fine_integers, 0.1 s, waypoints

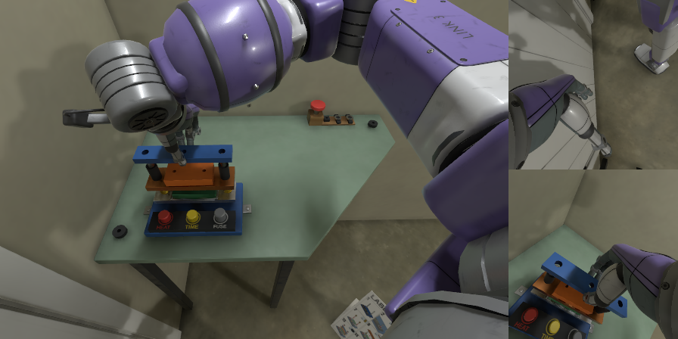R 492 -123 982, -1 -2 -100, 82 -57 1, 30, tips 15 22 124, 23 67 125, 6 67 126, -10 43 56. L -34 331 404, -62 17 -76, -78 -7 62, 96, tips 15 12 123, 21 -106 124, 4 -106 125, -13 -107 122. Base. Head -36 50. Camera 149 -45 1308, 52 -38 -77, -59 -81 0
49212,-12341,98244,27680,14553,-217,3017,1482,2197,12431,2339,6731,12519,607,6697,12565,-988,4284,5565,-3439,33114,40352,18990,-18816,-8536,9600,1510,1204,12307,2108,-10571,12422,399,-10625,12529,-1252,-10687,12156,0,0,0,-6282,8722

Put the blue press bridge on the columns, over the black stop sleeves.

49207,-12315,96088,27683,14568,-208,1524,1684,4900,11632,2224,5432,12120,532,5300,11957,-984,4240,5592,-3518,33111,40317,18982,-18837,-8584,9600,1510,1202,12308,2108,-10568,12423,399,-10622,12529,-1252,-10688,12155,-14,-8,-3,-6263,8722
